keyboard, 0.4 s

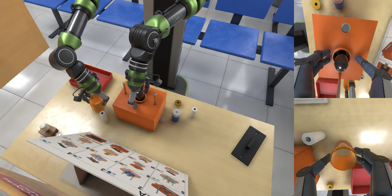R -230 644 432, -2 100 0, -94 -2 35, 50, tips 0 -34 145, 12 34 146, -12 33 146. L -41 573 402, 0 100 1, -40 1 -92, 62, tips 0 40 145, 12 -39 147, -12 -39 147. Base. Camera 693, -1 82 57, 100 2 0

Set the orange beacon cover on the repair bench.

R> f6 w2 x13 thumb 0 -25 6 index 0 20 4 middle 0 20 4 L> x24 thumb 0 -11 0 index 0 12 0 middle 0 12 0
